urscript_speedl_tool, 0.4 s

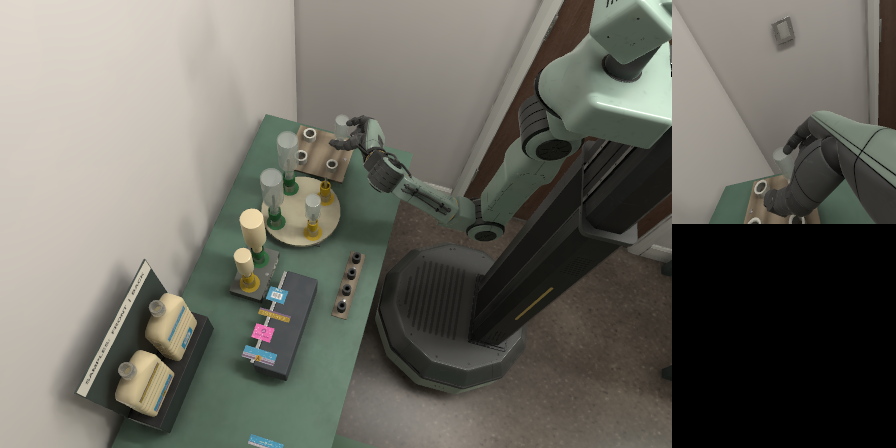R 78 1183 916, -68 57 46, 56 -1 83, 42, tips 20 14 149, 20 98 150, 8 52 89, -14 49 79. Base. Camera 1361, 4 88 47, 100 -5 0

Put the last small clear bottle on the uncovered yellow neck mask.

speedl(in_tool([-0.068, 0.121, 0.036, -0.22, 0.01, 0.18]), a=5)
rq_move(161)
set_thumb([0.000, 0.000, 0.000])
set_index([0.000, 0.000, 0.000])
set_middle([0.000, 0.000, 0.000])
set_ring([0.000, 0.000, 0.000])
set_base([0.000, 0.000, 0.000])
